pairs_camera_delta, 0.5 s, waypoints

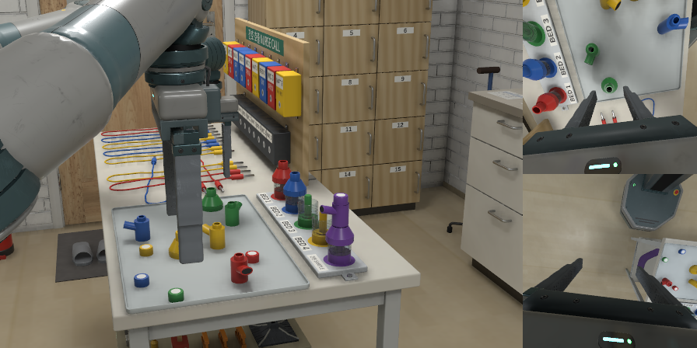R -89 59 750, 1 95 31, -23 -30 93, 128. L -114 -3 1461, 2 95 31, -97 9 -22, 64. Base. Camera 540, -1 -95 -31

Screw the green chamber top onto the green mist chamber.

R: position x=+0 y=+0 z=+0 | L: position x=+2 y=+63 z=+21 rotation rx=+0.0 ry=-0.5 rz=+0.2 | base forward=+0 left=+0 turn_left=+0.0
